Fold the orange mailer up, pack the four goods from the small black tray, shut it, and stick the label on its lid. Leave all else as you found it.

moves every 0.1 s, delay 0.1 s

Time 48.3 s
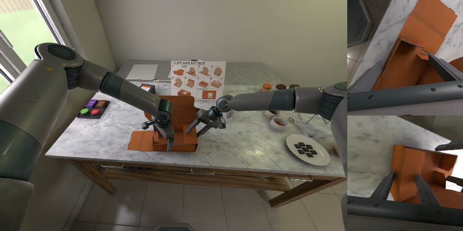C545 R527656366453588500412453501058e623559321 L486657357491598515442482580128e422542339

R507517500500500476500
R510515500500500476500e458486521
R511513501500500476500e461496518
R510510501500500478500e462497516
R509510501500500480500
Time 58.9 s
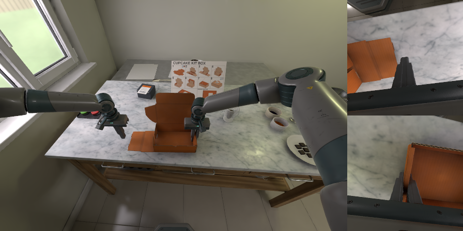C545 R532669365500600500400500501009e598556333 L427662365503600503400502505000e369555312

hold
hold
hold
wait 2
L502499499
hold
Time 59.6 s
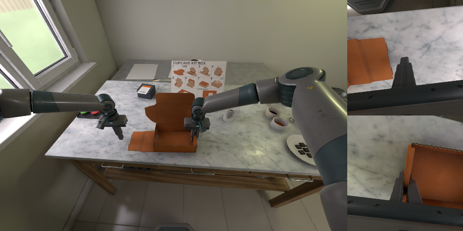C545 R532669365500600501400500501009e598556333 L424664365500600500400500501000e370556313

L502498499
hold
hold
L501505502500501500540
L502510504501501500540
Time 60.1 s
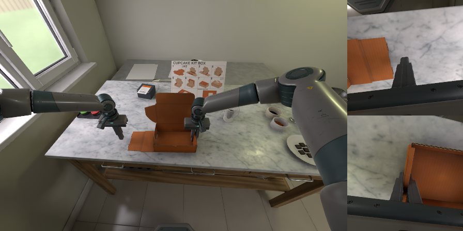C545 R532669365500600501400500501009e598556333 L425664366500600500400500501000e371556313

L503513503500501500540
L503513501500500500519
L503510499
L504507499
L507503499e506501505
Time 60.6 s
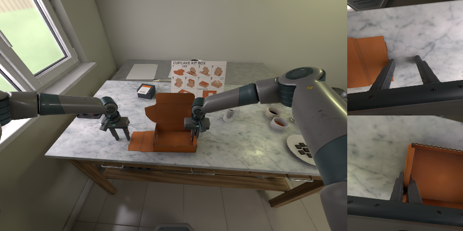C545 R532669365500600501400500501009e598556333 L426670367500600500400500502058e373560315

L509501499e507499506
L509500499
L506499499
L505496499
L505492499
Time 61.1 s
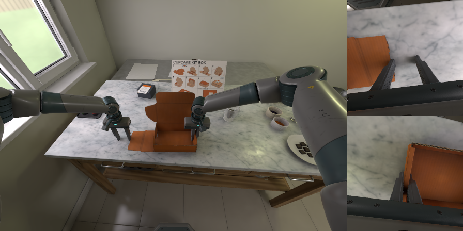C545 R533668365500600501400500501009e598555333 L427669367500600500400500501056e374558316

L506488499500501496500
L507485498500501491500
L509485498500500485500
L511486499500500480500
L513488499500500477500
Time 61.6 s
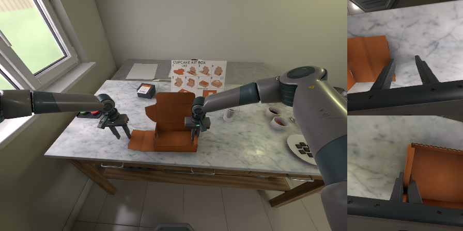C545 R533668365500600501400500501009e598555333 L429664367513599499401513502056e368558311

L516489499500500476500
L519490499500500476500e486517483
L522492499500500476500e490519486
L531496499500500477500
L538499499501500479500
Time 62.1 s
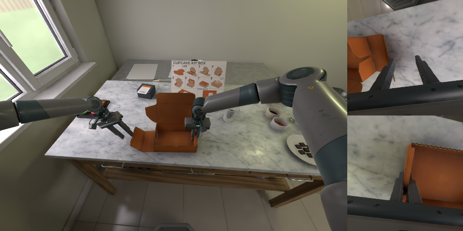C545 R533669365500600501400500501009e598556333 L435661367544590499410544501057e362564304

L545497498501500481500
L548494499500500482500
L550489498500500482500e510523505
L550485498500500483500e511521506
L550481498500500487500e513511511
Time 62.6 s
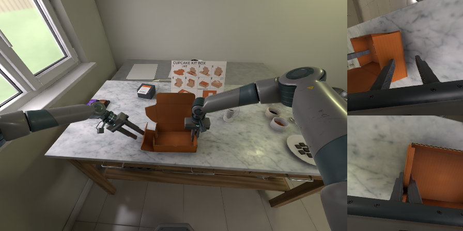C545 R533669365500600501400500501009e598556333 L455659366568574499426568501057e363575303

L549478498
L543480498500500499500
L535484498500500504500
L528494498500500511500
L524501498500501517500
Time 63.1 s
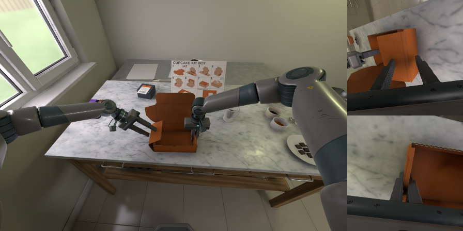C545 R533669365500600501400500501009e598556333 L473651366572570499430572501058e368575309

L517509498501500521500
L510513499501500522500e537464533
L505515499501500523500
L503515499500500523500
L499516499500500524500
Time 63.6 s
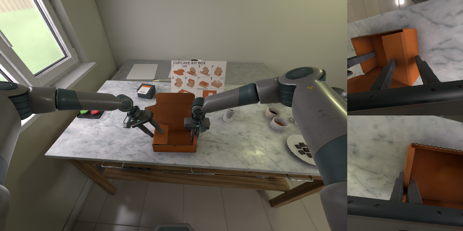C545 R532669365500600501400500501009e598556333 L479656366547588499412547502058e382560322

L495516499500500524500
L491514500501500523500
L489512500501500523500
L490509500501500521500
L493506499501500519500e535500513
